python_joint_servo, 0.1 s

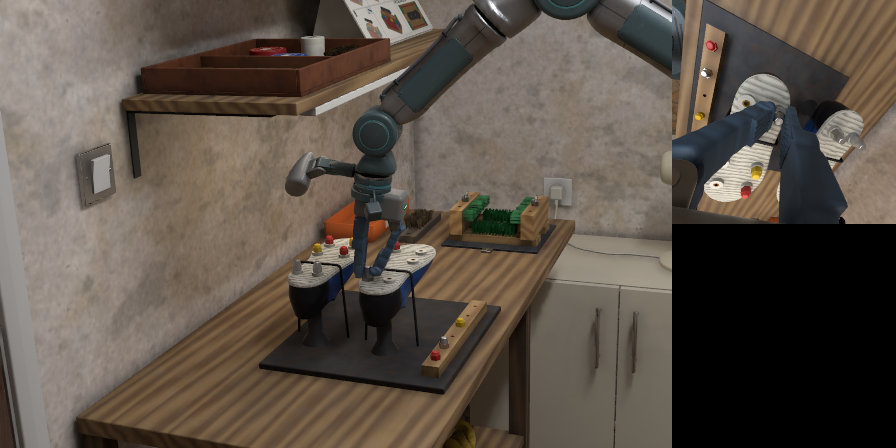R joints 5 49 84 -1 39 93, 700 -58 988, 14 -3 -99, 98 -12 14, 12. Torso joints 303. Camera 476 1542 1557, 16 -94 -29, -99 -15 -5
arm.servo_j([0.082, 0.863, 1.459, -0.023, 0.676, 1.630])
arm.gripper.move(0.012)
torso.move(0.303)

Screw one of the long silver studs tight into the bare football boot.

arm.servo_j([0.073, 0.873, 1.459, -0.076, 0.668, 2.134])
arm.gripper.move(0.008)
